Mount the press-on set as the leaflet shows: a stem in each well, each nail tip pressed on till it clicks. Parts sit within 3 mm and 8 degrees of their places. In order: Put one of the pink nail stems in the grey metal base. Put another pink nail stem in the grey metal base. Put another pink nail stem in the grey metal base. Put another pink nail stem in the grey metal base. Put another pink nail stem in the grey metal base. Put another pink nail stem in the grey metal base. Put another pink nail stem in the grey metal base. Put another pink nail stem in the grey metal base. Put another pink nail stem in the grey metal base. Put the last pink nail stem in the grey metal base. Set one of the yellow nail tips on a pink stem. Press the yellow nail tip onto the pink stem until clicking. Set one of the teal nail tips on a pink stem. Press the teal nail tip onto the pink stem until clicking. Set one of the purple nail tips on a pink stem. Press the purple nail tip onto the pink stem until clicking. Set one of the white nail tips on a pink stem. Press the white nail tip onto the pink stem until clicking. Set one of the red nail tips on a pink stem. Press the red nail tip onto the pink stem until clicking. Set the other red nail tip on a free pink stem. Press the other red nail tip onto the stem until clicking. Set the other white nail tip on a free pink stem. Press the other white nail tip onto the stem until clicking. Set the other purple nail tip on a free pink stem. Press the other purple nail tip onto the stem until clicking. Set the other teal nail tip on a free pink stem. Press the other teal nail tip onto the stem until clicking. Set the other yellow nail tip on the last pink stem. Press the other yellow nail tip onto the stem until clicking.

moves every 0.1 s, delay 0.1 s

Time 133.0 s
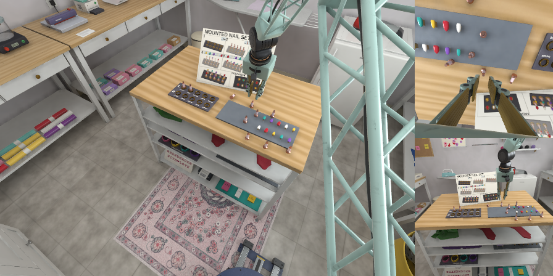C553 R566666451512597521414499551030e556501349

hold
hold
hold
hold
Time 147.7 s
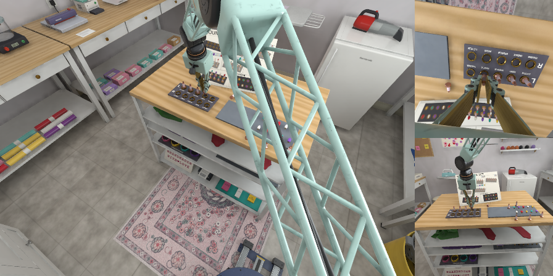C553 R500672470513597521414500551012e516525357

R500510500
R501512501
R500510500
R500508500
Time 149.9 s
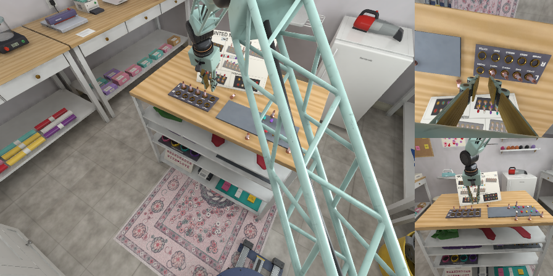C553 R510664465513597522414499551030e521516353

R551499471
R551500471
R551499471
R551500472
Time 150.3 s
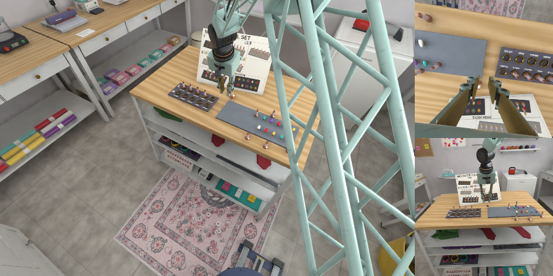C553 R533663452512597523414499551030e536501347

R551501471
R551500472
R550500472
R548500473
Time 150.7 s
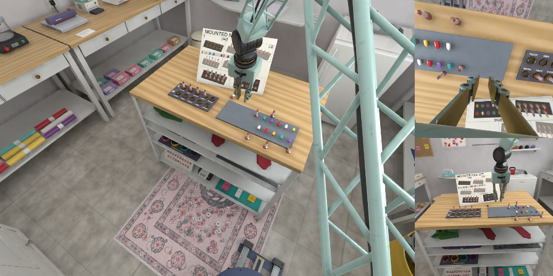C553 R554663440512597523414499551030e549493342

R542502475
R534504481
R521508488
R511511494
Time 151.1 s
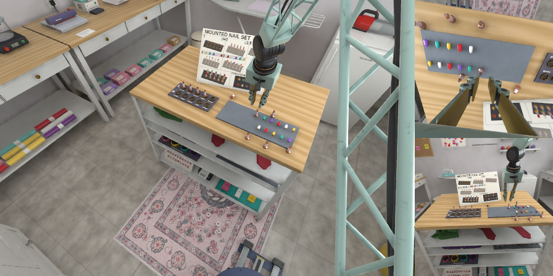C553 R569664432512597522414499551030e557490340

R502509498
R500503500
hold
hold
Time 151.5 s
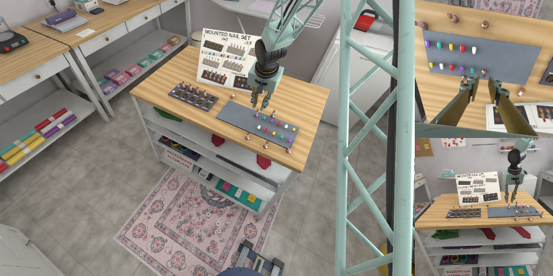C553 R569667431512597521414500551030e558491341

hold
R500509501
R501518501
R501524501
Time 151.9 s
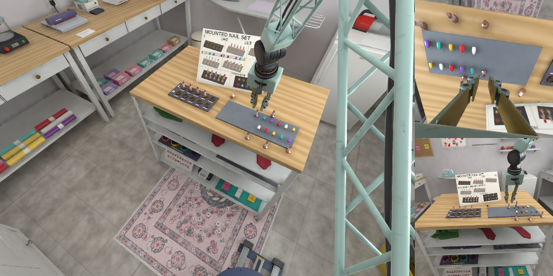C552 R569669432513597521414500552030e557492342

R500522501
R500517500
R500512500
R500505500
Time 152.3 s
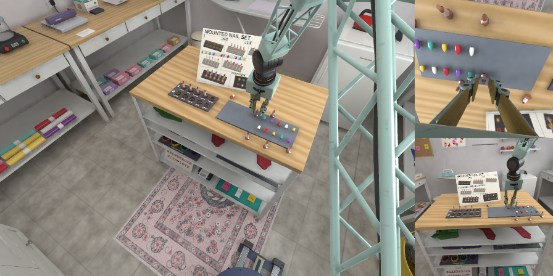C553 R570677432513597520414500552030e558498346

hold
hold
R500500500500500500470
R500500500
hold
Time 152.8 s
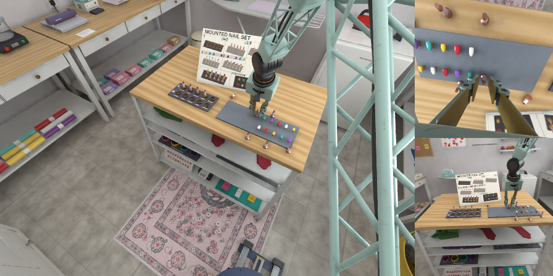C553 R570678432513597521414500551030e558499347

hold
hold
hold
hold
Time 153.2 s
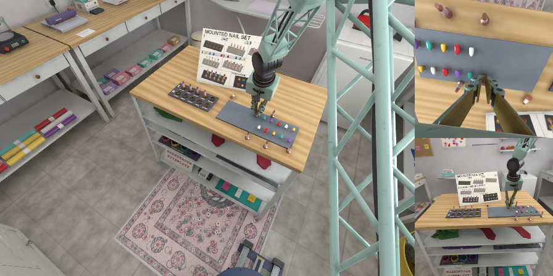C553 R570678432513597521414500551012e558499347

hold
R499484500
R497467501
R487457506
R476462514
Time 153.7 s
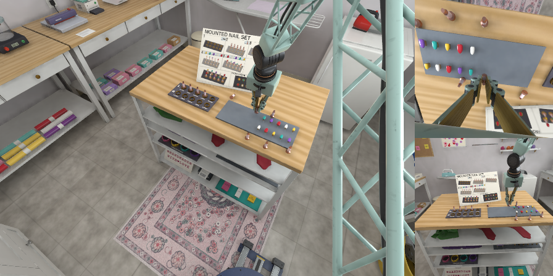C552 R567667433512597522414499551012e556492342

R463477521
R456488525
R451499527
R451501527
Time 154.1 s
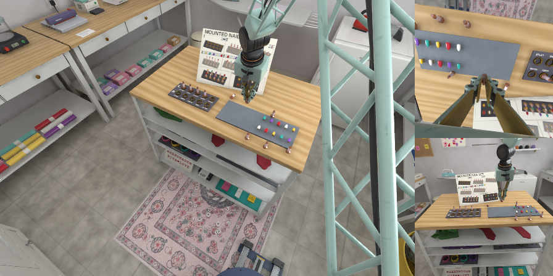C553 R553660441513597520414501552012e549492342

R451501527
R451501527
R451501527
R452501526
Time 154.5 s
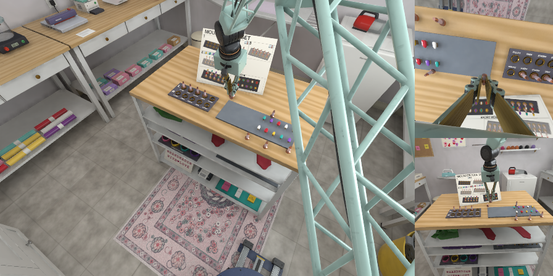C553 R530660453514597519414502552012e534502348

R454504526
R456510524
R468519518
R481526511
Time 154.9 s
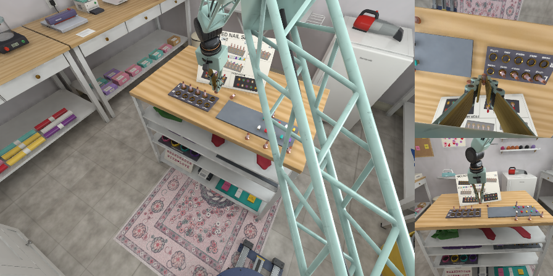C553 R513664463514597519415502552012e523514353

R493524505
R498518501
R500508499
hold
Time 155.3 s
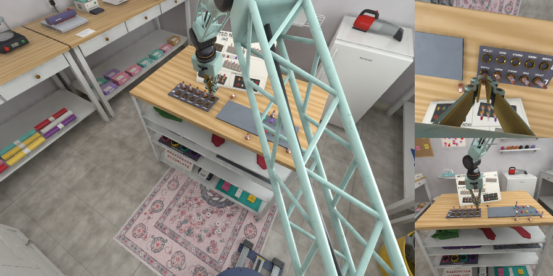C553 R511672464513597521414500552012e522518355

R500500500
hold
hold
hold
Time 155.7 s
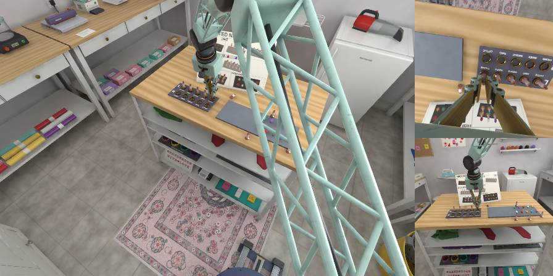C553 R511672464513597521414500551012e522518355

hold
R501505501
R501510501
R501513501
R500511500
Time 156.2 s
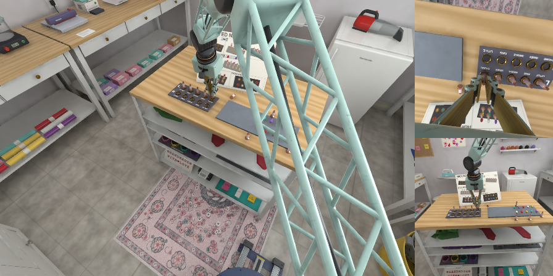C553 R511674464513597521414500552012e522519356

R500508500
R500506500
R500503500
hold
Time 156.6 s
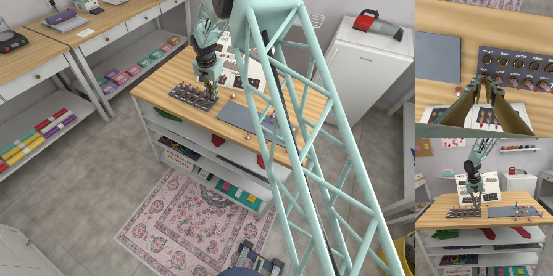C553 R511677464513597521414500551012e522522357

hold
R500501500500500500515
hold
hold
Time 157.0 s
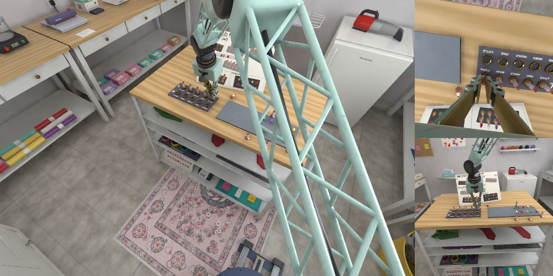C553 R511677464513597521414500552012e522522357

R500501500
hold
hold
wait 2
R501482498
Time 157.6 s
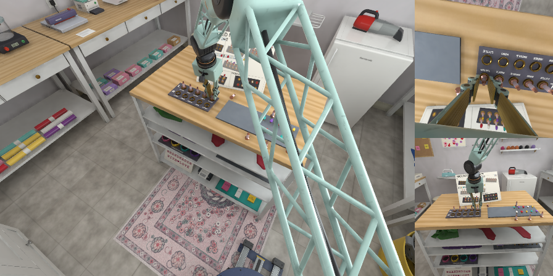C553 R511678464513597521414500551027e522522357

R504466494500501500503
R512459480500502500500
R521471466499504500500
R527485455499505500500
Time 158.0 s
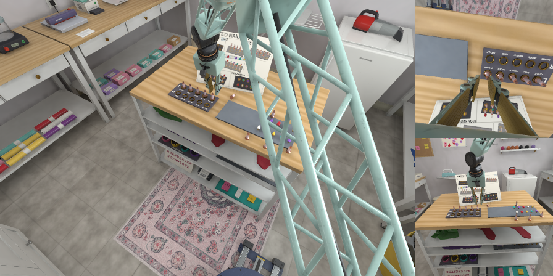C553 R514666459513597522415500553030e524512352

R530493450499506500500
R531500449498506500500
R531501449497506500500
R531501448497506500500
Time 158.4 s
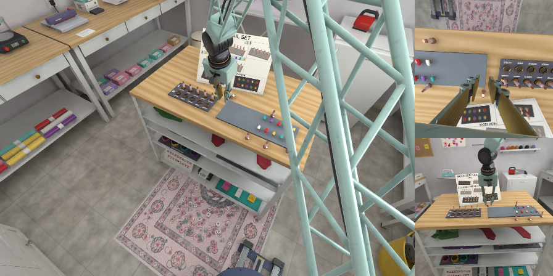C553 R528663437514597522420498560030e531493341

R531501448497506499500
R531501449497506499500
R531501449497506499500
R532501449497506499500
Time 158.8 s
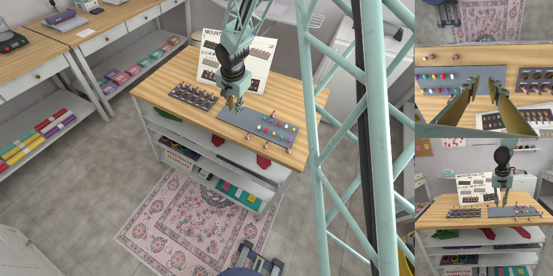C553 R540663416515597520425498566030e537483333

R531501450497506499500
R526503456497505499500
R522504465498504499500
R514509477498503499500
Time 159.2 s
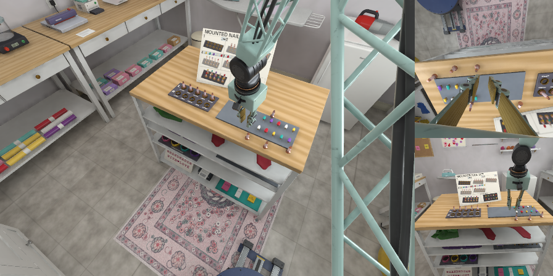C553 R550663399516597519429498570030e542478328

R507512488
R502510496
hold
hold
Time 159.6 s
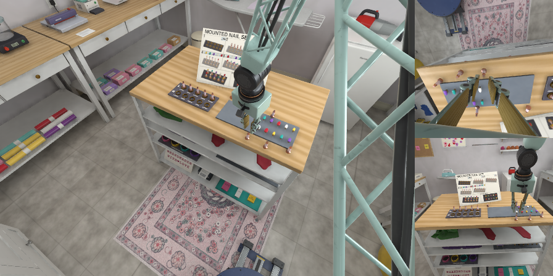C553 R553666395517597518430499572030e544478329

hold
hold
hold
R501511500
R501522500
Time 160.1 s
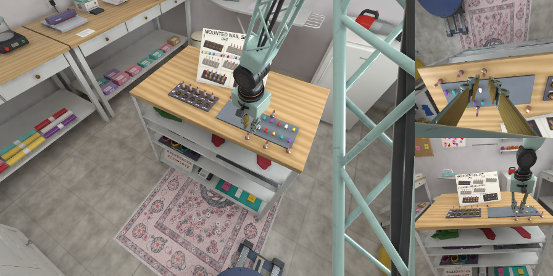C553 R553667395517597517430500572030e543479330

R501529500
R500526500
R500519499
R500513500
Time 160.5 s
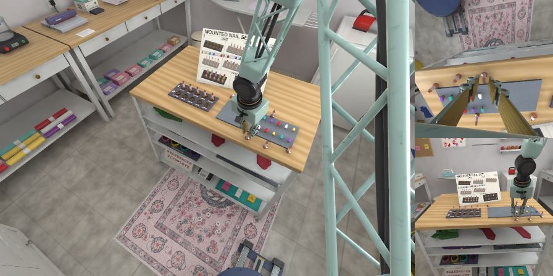C553 R553676395518597517430500572030e543485336

R500505500
hold
hold
R500500500500500500470
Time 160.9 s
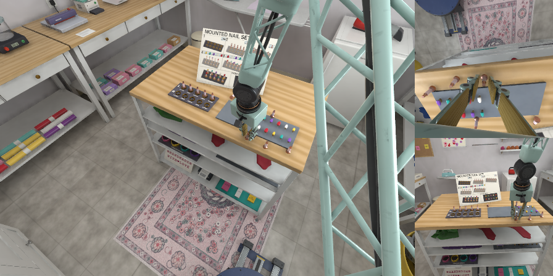C553 R553680395518597517430500572030e543488338

hold
hold
hold
hold
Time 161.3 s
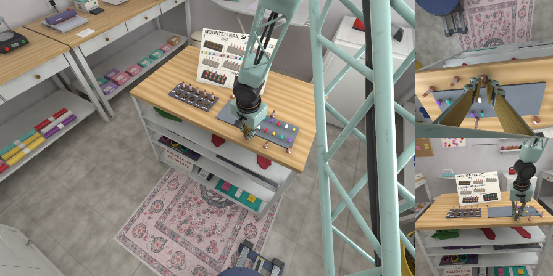C553 R553680395518597517430500572012e543488338

hold
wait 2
R500483500
R498466501
R491454506
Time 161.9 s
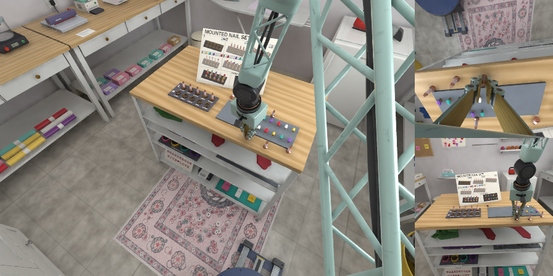C553 R553678395518597517430500572012e543486336

R483459515499499500500
R472472525498498500500
R463485533499497500500
R459497538500497500500
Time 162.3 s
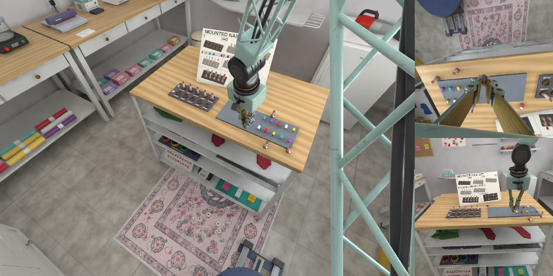C552 R546661401517597517429500571012e540477328

R457500538501496500500
R458500538502496500500
R458500537502496501500
R458501538502496501500
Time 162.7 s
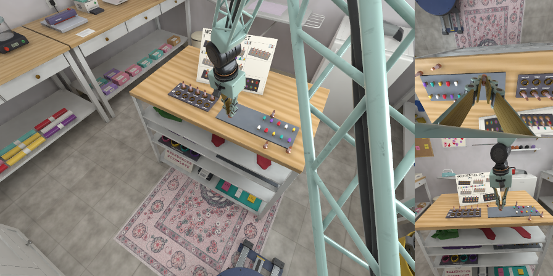C553 R527660417517597516426502567012e528486334

R458501538502496501500
R458501538502496501500
R459501537502496501500
R458500538503496501500
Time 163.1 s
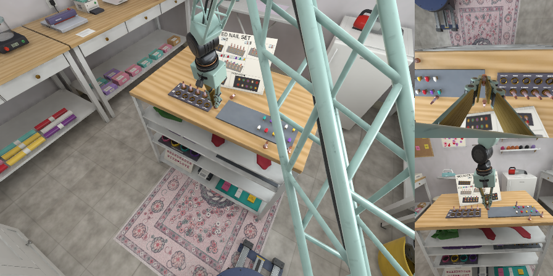C553 R512660431516597516423502564012e521493338

R459501538503496501500
R458501538502496501500
R459501538502496501500
R458501538503496501500
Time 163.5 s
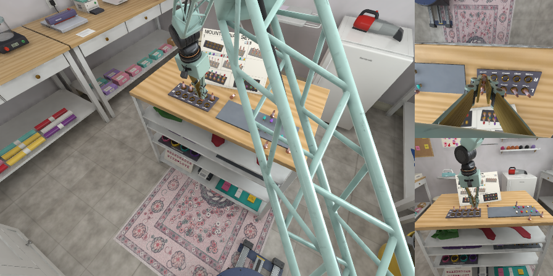C553 R495660446515597517420502560012e512505344

R458501538503496501500
R459501538503497501500
R459502538502497501500
R460505537503496501500
